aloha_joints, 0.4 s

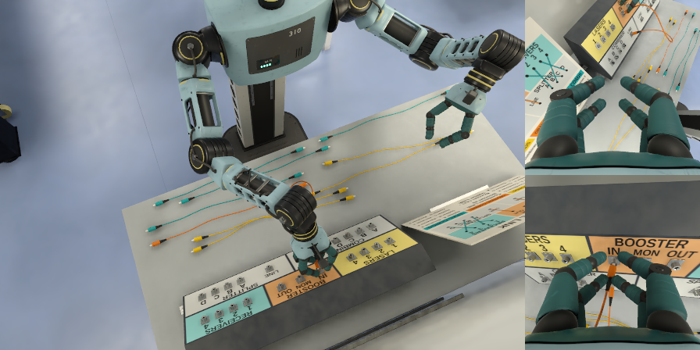R joints 65 14 -35 69 37 -92 116, 673 -135 174, 46 12 -88, 7 -99 -10, 14, tips 19 -15 131, 19 15 131, -19 6 127, -19 -14 130. L joints 52 44 -9 99 87 -101 66, 523 240 300, 36 -61 -71, -86 -50 -1, 20, tips 19 18 131, 19 -18 131, -19 -17 131, -19 17 131. Torso joints 641. Base. Camera 768 -290 1075, -37 12 -92, 37 93 -3
[0.914, 0.774, -0.165, 1.736, 1.513, -1.765, 1.151, 0.18, 0.019, 0.018, 0.131, 0.019, -0.018, 0.131, -0.019, -0.017, 0.131, -0.019, 0.017, 0.131, 1.136, 0.237, -0.618, 1.204, 0.640, -1.600, 2.025, 0.12, 0.019, -0.015, 0.131, 0.019, 0.015, 0.131, -0.019, 0.006, 0.127, -0.019, -0.014, 0.130, 0.641, 0.000, 0.000, 0.000]

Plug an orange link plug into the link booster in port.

[0.924, 0.766, -0.177, 1.718, 1.506, -1.764, 1.143, 0.18, 0.019, 0.018, 0.131, 0.019, -0.018, 0.131, -0.019, -0.017, 0.130, -0.019, 0.018, 0.131, 1.148, 0.215, -0.626, 1.120, 0.629, -1.546, 1.998, 0.12, 0.019, -0.015, 0.131, 0.019, 0.015, 0.131, -0.019, 0.004, 0.127, -0.019, -0.007, 0.128, 0.640, 0.000, 0.000, 0.000]
